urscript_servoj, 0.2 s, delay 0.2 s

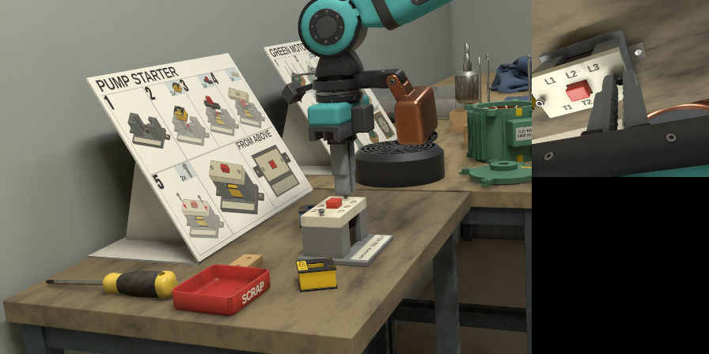R joints 4 5 106 0 69 -167, 690 -46 843, 0 0 -100, -30 -96 0, 7. Camera 544 1021 1090, 23 -95 -21, -97 -22 -9
servoj([0.0737, 0.0942, 1.8499, 0.0037, 1.1970, -2.9161])
rq_move(238)

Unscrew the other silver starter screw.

servoj([0.0742, 0.0926, 1.8500, 0.0055, 1.1982, -2.9165])
rq_move(203)
